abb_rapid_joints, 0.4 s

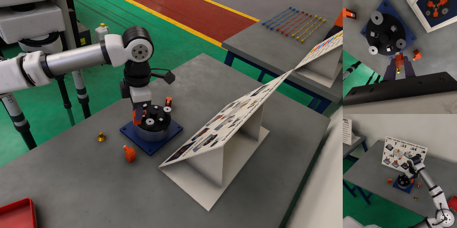R joints 46 114 -71 98 -63 104 -5, 694 73 980, 1 0 -100, 90 -43 1, 21. Torso joints 465. Base. Camera 1065 -232 1467, -44 55 -71, 70 70 12
MoveAbsJ [45.8,113.7,-70.9,98.0,-63.4,103.6,-4.8], vmax, fine, tool0;
g_MoveTo 20.8;
Set_torso [465.3];
Set_base [0.0,0.0,0.0];

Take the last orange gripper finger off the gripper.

MoveAbsJ [53.5,109.0,-72.9,95.7,-69.2,103.8,-16.6], vmax, fine, tool0;
g_MoveTo 9.8;
Set_base [-0.1,0.1,0.0];
